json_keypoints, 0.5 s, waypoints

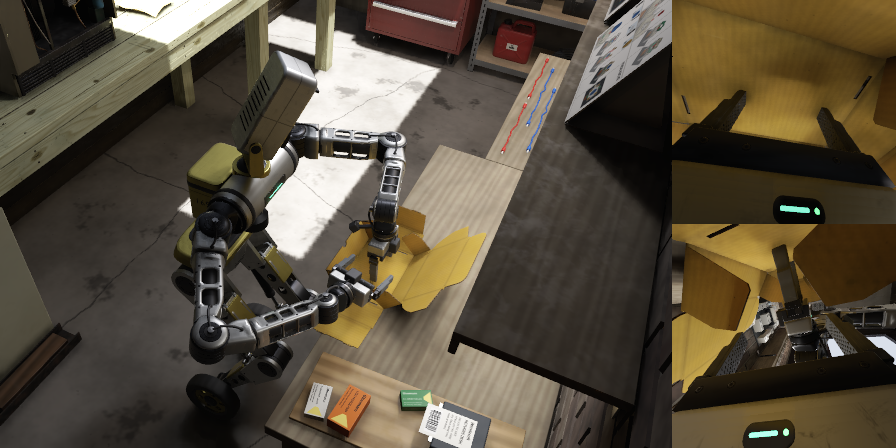R 424 -56 110, 19 96 -19, -98 19 0, 110. L 422 57 15, 5 0 -100, 4 100 0, 100. Base. Camera 738 -1130 1347, -26 67 -70, 91 41 5
{"right": {"points": [401.2, -171.9, 132.2, 487.6, -68.6, 109.8, 360.0, -43.8, 109.8]}, "left": {"points": [416.0, 57.3, 135.0, 425.1, 116.8, 15.2, 419.8, -2.9, 15.2]}, "base": [0.0, 0.0, 0.000]}

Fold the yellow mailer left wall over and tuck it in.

{"right": {"points": [401.9, -172.7, 130.2, 488.3, -69.4, 107.5, 360.7, -44.5, 107.7]}, "left": {"points": [416.7, 58.0, 125.2, 425.6, 117.7, 5.4, 420.3, -2.2, 5.4]}}
